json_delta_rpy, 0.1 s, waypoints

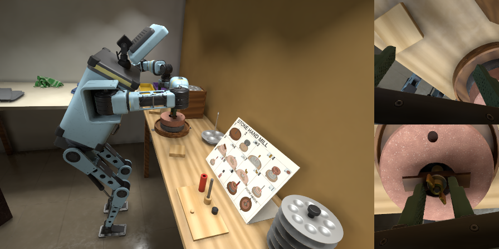R 423 86 932, -1 1 -100, 28 -96 -1, 33. L 380 311 965, 0 0 -100, 61 -80 0, 110. Base. Camera 230 -1137 1476, 21 87 -45, 98 -18 11

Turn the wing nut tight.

{"right": {"position": {"x": -0.5, "y": 0.2, "z": -0.2}, "rotation": {"roll": -0.6, "pitch": 0.0, "yaw": -0.5}, "grip": 0.00}, "left": {"position": {"x": 0.4, "y": -0.8, "z": 0.1}}, "base": {"forward": -0.1, "left": 0.0, "turn_left": 0.0}}
